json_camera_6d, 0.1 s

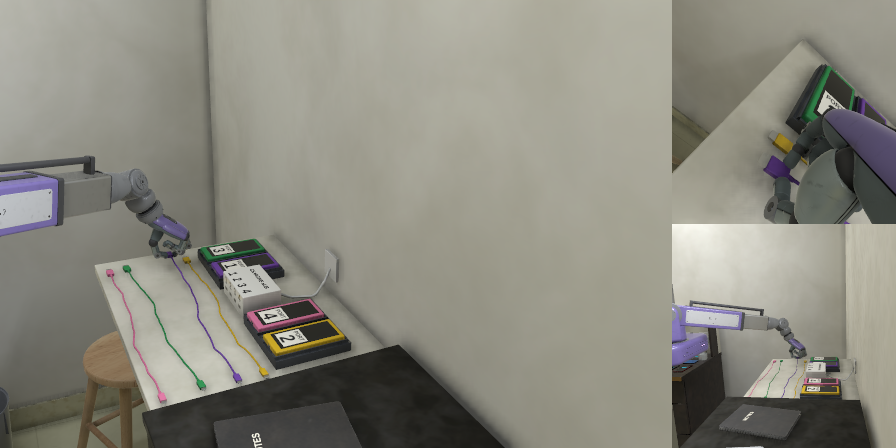R -414 89 1695, -15 93 33, 88 -2 48, 0, tips 17 35 104, 19 60 103, 7 33 70, -8 28 64, -17 31 57. Base. Camera 781, 3 -92 -39
{"arm": {"position": [-0.414, 0.089, 1.695], "rotation": [-0.453, -0.363, 0.814, 0.878, -0.024, 0.478], "gripper": 0.000, "thumb": [0.017, 0.035, 0.104], "index": [0.019, 0.060, 0.103], "middle": [0.007, 0.033, 0.070], "ring": [-0.008, 0.028, 0.064], "little": [-0.017, 0.031, 0.057]}, "base": [0.000, 0.000, 0.000]}

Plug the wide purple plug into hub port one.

{"arm": {"position": [-0.406, 0.081, 1.679], "rotation": [-0.339, -0.386, 0.858, 0.927, 0.019, 0.375], "gripper": 0.000, "thumb": [0.019, 0.047, 0.097], "index": [0.021, 0.049, 0.097], "middle": [0.007, 0.033, 0.070], "ring": [-0.008, 0.028, 0.063], "little": [-0.017, 0.031, 0.058]}, "base": [0.000, 0.000, 0.000]}
